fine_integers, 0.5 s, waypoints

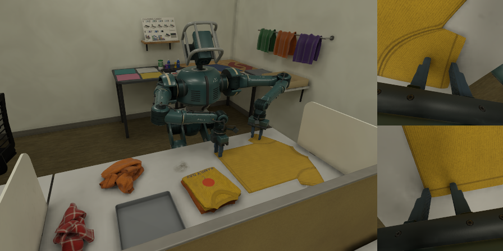R 399 -39 16, 0 -1 -100, 100 3 0, 35. L 324 255 15, -1 0 -100, -84 -54 1, 35. Base. Camera 1302 -537 706, -84 30 -46, 34 94 0
39920,-3868,1614,21839,22455,-136,3548,32394,25473,1508,27557,-15011,-148,3481,0,0,0

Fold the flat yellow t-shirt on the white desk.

39986,-3811,1113,21840,22454,-138,3548,32405,25470,1165,27552,-15002,-143,3475,-4,-19,0
